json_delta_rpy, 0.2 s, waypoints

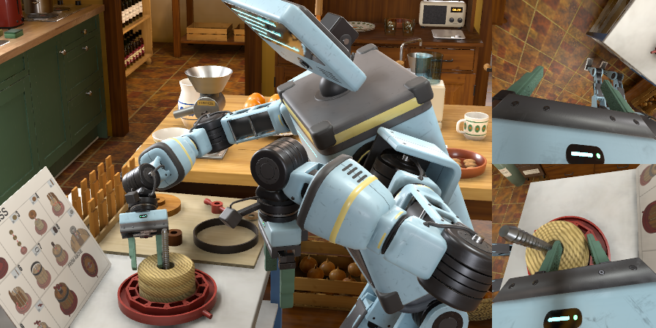R 507 -77 99, 1 73 -68, 100 -6 -5, 48. L 307 411 310, 0 0 -100, 0 -100 0, 110. Base. Camera 546 1473 944, -16 -92 -37, -98 17 0

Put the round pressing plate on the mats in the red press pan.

{"right": {"position": {"x": -1.0, "y": 0.0, "z": -0.1}, "rotation": {"roll": -0.1, "pitch": -0.4, "yaw": -0.1}, "grip": 0.42}, "left": {"position": {"x": -0.5, "y": -0.5, "z": 0.5}, "rotation": {"roll": 0.0, "pitch": -0.1, "yaw": 0.0}}, "base": {"forward": -0.8, "left": -0.3, "turn_left": 0.0}}
